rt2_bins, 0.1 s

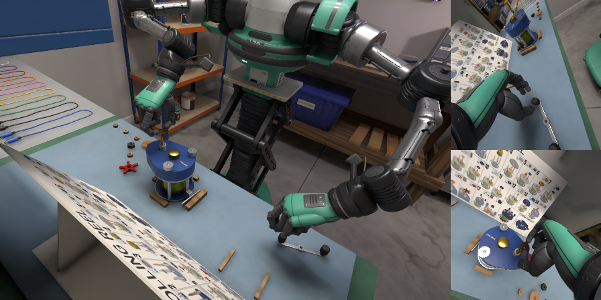R 519 -22 184, 0 11 -99, 100 -1 0, 9, tips 18 30 106, 18 63 108, 6 44 69, -10 41 62, -21 39 56. L 487 350 83, 0 -3 -100, -35 94 -3, 31, tips 15 -24 124, 24 -70 126, 6 -70 125, -10 -40 66, -22 -39 59. Base. Camera 857 358 525, -70 -38 -60, -56 82 12

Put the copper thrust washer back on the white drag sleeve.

0 128 128 123 128 128 128 236 128 128 128 128 128 128 128 128 128 128 128 128 128 128 128 128 128 128 128 128 128 173 128 128 128 128 128 128 128 128 128 128 128 128 128 128 128 128 128 128
